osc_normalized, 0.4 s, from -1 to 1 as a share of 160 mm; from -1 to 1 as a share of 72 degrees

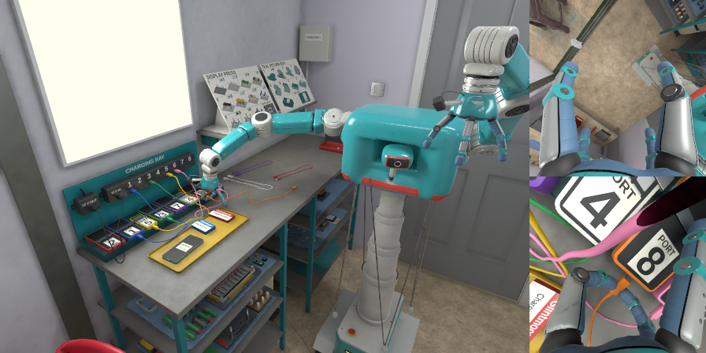R 406 -702 33, -7 -19 -98, -100 2 7, 7, tips 0 -10 110, 99 0 106, 0 10 110, -97 0 107. L 538 219 487, 0 -1 -100, 0 -100 1, 126, tips 0 73 123, 73 0 123, 0 -73 123, -73 0 123. Base. Camera 1335 227 741, -75 -51 -42, -55 83 -2

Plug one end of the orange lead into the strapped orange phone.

[-0.002, -0.020, 0.010, -0.012, 0.003, 0.001, 1.00, 0.000, 0.000, 0.000, 0.000, 0.000, 0.000, 0.000, 0.000, 0.000, 0.000, 0.000, 0.000, 0.000, 0.000, 0.000, 0.000, 0.000, 0.000, -1.00, 0.000, 0.000, 0.000, 0.000, 0.000, 0.000, 0.000, 0.000, 0.000, 0.000, 0.000, 0.000, 0.000, 0.000, 0.000]
